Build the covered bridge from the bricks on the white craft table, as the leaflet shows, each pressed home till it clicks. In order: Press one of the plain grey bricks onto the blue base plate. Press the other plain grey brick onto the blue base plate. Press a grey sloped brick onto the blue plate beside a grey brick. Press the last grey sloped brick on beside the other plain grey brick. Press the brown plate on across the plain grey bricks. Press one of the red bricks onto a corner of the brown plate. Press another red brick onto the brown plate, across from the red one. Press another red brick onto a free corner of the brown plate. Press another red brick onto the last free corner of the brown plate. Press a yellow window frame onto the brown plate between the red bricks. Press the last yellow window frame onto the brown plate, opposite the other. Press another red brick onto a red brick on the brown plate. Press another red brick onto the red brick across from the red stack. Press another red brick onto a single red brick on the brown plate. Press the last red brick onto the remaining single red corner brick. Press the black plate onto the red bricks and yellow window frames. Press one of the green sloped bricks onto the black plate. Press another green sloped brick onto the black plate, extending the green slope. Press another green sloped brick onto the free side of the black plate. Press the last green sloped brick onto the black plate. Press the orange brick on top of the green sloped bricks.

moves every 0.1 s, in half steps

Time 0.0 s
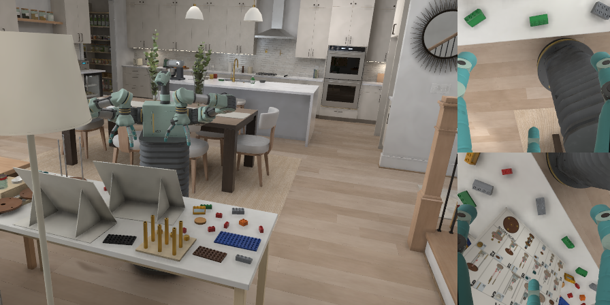C517 R366632714500600500599500511142t500418647i571541647m429541647e301595730 L441627714500600500401500489142t500582647i571459647m429459647e503579746

R501498503 L501498503
R501502503 L501504503
R501516503e501520498 L501516503e499520497
R501536503e501538498 L501536503e499538497
R501552503e501554498 L501552503e499554497
R501558503e501560498 L502560501e499562497
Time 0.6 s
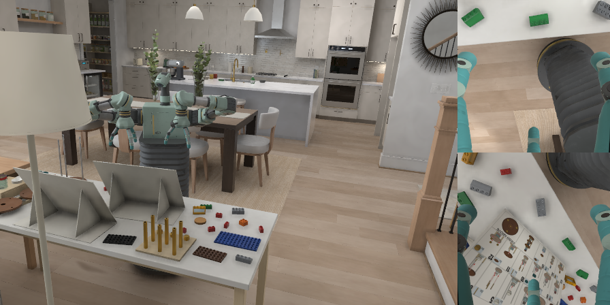C517 R366636714500600500599500511142t500418647i571541647m429541647e301599730 L441631714500600500401500489142t500582647i571459647m429459647e503583745

R502554501e503558499 L501554503e498558499
R501540503e503546499 L501540503e497548501
L501520503
hold
hold
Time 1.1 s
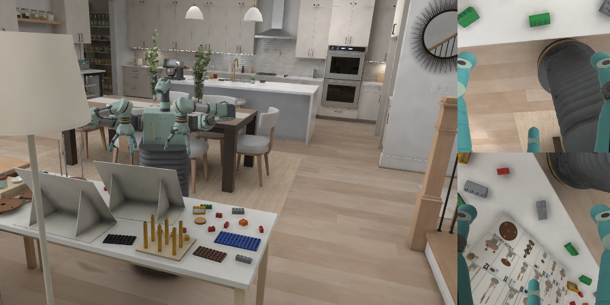C517 R366644714500600500599500511142t500418647i571541647m429541647e301607730 L441639714500600500401500489142t500582647i571459647m429459647e503591746

hold
hold
B500502499
B501507495
B503515488
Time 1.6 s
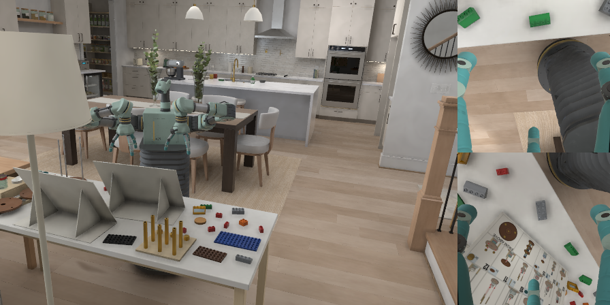C517 R366644715501600500599499510142t500418647i571541647m429541647e302607731 L441639714500600500401500490142t500582647i571459647m429459647e503591745

B504524480
B506533474
B507540468
B509547462
R502498501 B510554456
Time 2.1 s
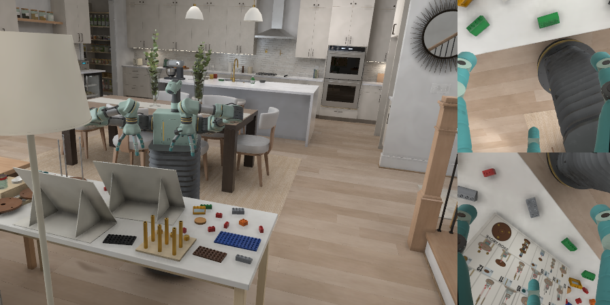C517 R375644718500600500600500499142t500418647i571541647m429541647e311607739 L449639709500600500400500501142t500582647i571459647m429459647e513591734

B512560452
B513564448
B514567446
B515570443
B515572442
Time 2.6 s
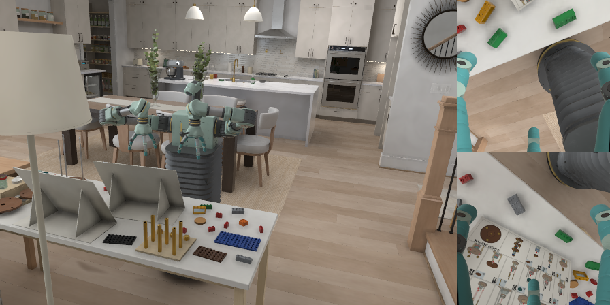C517 R390644720500600500598500480142t500418647i571541647m429541647e331607753 L461639697500600500402500520142t500582647i571459647m429459647e528591710

B515573441
B515572442
B515570443
B514568445
B513564448
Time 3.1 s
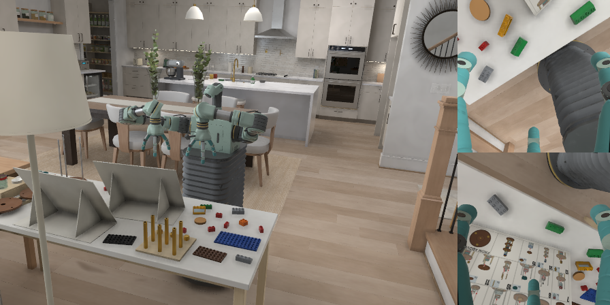C517 R407644719500600500592500460142t500418647i571541647m429541647e356607764 L472639682500600500408500540142t500582647i571459647m429459647e540591681

B512559452
B510554457
B509548462
B507540468
B506532474
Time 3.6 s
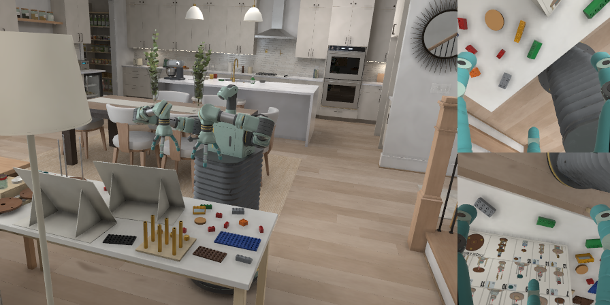C517 R418644716500600500585500448142t500418647i571541647m429541647e375607769 L477639670500600500415500552142t500582647i571459647m429459647e545591659

B504524480
B503516487
hold
hold
hold
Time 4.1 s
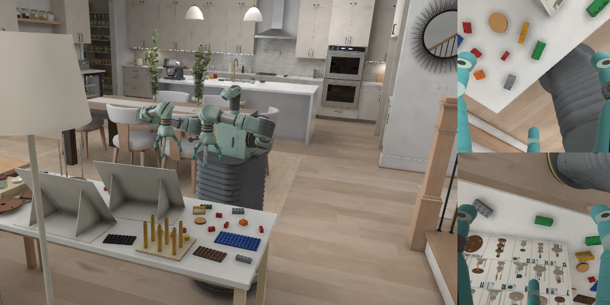C517 R420644716500600500584500445142t500418647i571541647m429541647e380607770 L478639668500600500416500555142t500582647i571459647m429459647e545591653

hold
hold
hold
hold
hold
hold
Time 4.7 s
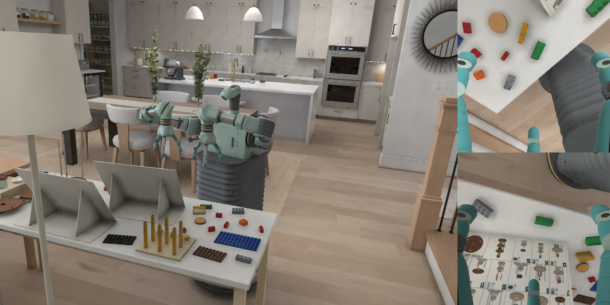C517 R420644716500600500584500445142t500418647i571541647m429541647e380607769 L478639668500600500416500555142t500582647i571459647m429459647e545591653

R477520500500484500500t500507500i494496500m506496500 L527526498500512500500t500492500i493504500m507504500
R452546498500468500500t500512500i490494500m510494500 L555556491500524500500t500488500i489506500m511506500
R425572496500444500500t500511500i490495500m510495500 L587590485500544500500t500489500i490506500m510506500
R410584494500426500500t500509499i491495499m509495499 L605610482500560500500t500492500i491505500m509505500
R404588495500412500500t500506500i491495500m509495500 L616622482500576500500t500494500i490506500m510506500
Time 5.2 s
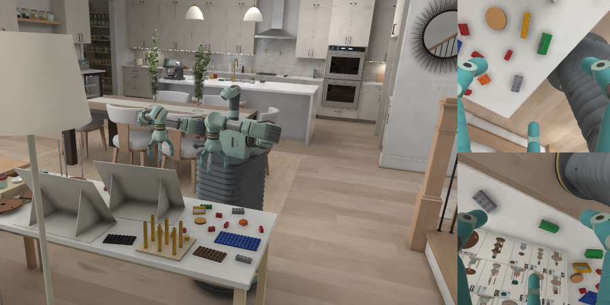C517 R411653715501600500594499466120t500432647i559534647m441534647e378612775 L488650666500600500428500569120t500569647i559466647m441466647e555598650

R406586496499406502500t500505500i491494500m509494500 L621628483500584500500t500495500i490506500m510506500
R411584497499402502500t500505500i490494500m510494500 L622630481500588500500t500494500i491505500m509505500
R412584498499402502500t500507500i490494500m510494500 L619630482500588500500t500493500i490506500m510506500
R412586495499402502500t500508500i490494500m510494500 L614628483500580500500t500492500i490506500m510506500
R409590496499404502500t500508500i490494500m510494500 L605622485500568500500t500492500i490506500m510506500
